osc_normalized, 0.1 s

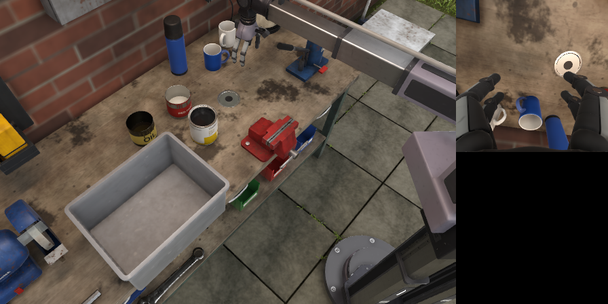R 658 679 158, 0 0 -100, -85 53 0, 104, tips 18 -60 146, 18 60 146, -18 60 146, -18 -60 146. Camera -460 781 1110, 56 -2 -83, -2 -100 1

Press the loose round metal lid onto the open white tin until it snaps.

[-0.115, 0.080, 0.000, -0.003, -0.003, 0.011, -0.65, 0.000, 0.000, 0.000, 0.000, 0.000, 0.000, 0.000, 0.000, 0.000, 0.000, 0.000, 0.000]
